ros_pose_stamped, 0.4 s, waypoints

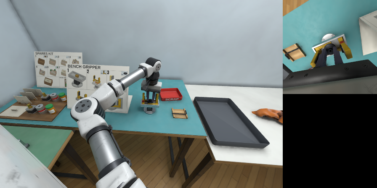R 732 242 948, -1 1 -100, -24 97 1, 22. Base. Camera 246 41 1390, 70 38 -61, 48 -88 0
pose: {position: {x: 0.7323, y: 0.2420, z: 0.9480}, orientation: {x: 0.119, y: -0.993, z: -0.004, w: 0.004}}
gripper: {position: 0.0217}
base: {forward: 0.0000, left: 0.0000, turn_left: 0.000}

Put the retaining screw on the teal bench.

pose: {position: {x: 0.7323, y: 0.2420, z: 0.9470}, orientation: {x: -0.068, y: -0.998, z: -0.003, w: 0.005}}
gripper: {position: 0.0000}
